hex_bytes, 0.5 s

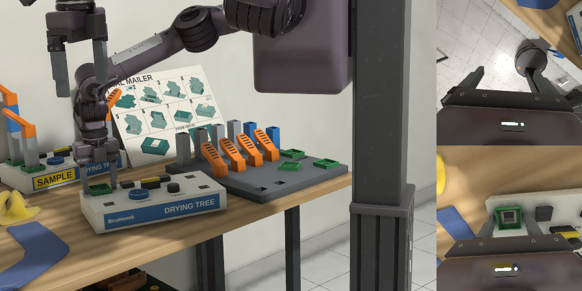R -329 542 1635, 0 100 0, 92 0 40, 62. L -234 184 1109, 0 100 0, 36 0 93, 110. Base. Camera 616, -1 26 96, 100 4 0

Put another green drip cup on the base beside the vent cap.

80A9A164A7F780689D6F9800800800800800800000800800800
